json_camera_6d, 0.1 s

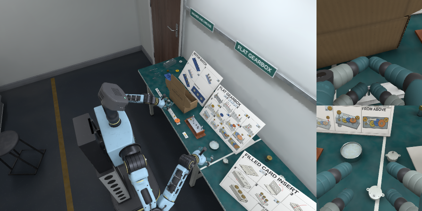R 301 308 1169, 68 2 73, 57 61 -55, 39, tips 19 -28 131, 19 28 131, -19 28 131, -19 -28 131. L 100 -3 1553, 81 20 55, 24 74 -63, 0, tips 19 6 131, 19 -8 131, -19 -9 131, -19 8 131. Base. Camera 1259, -4 -64 -76
{"right": {"position": [0.301, 0.308, 1.169], "rotation": [0.459, -0.790, -0.406, 0.571, 0.613, -0.547], "gripper": 0.039, "thumb": [0.019, -0.028, 0.131], "index": [0.019, 0.028, 0.131], "middle": [-0.019, 0.028, 0.131], "ring": [-0.019, -0.028, 0.131]}, "left": {"position": [0.100, -0.003, 1.553], "rotation": [0.532, -0.646, -0.548, 0.245, 0.736, -0.631], "gripper": 0.000, "thumb": [0.019, 0.006, 0.131], "index": [0.019, -0.008, 0.131], "middle": [-0.019, -0.009, 0.131], "ring": [-0.019, 0.008, 0.131]}, "base": [0.000, 0.000, 0.000]}

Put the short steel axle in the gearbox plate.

{"right": {"position": [0.301, 0.307, 1.169], "rotation": [0.459, -0.790, -0.406, 0.571, 0.613, -0.547], "gripper": 0.040, "thumb": [0.019, -0.028, 0.131], "index": [0.019, 0.028, 0.131], "middle": [-0.019, 0.028, 0.131], "ring": [-0.019, -0.028, 0.131]}, "left": {"position": [0.113, 0.007, 1.485], "rotation": [0.540, -0.619, -0.570, 0.185, 0.748, -0.637], "gripper": 0.000, "thumb": [0.019, 0.005, 0.130], "index": [0.019, -0.005, 0.130], "middle": [-0.019, -0.007, 0.131], "ring": [-0.019, 0.007, 0.130]}, "base": [0.000, 0.000, 0.000]}
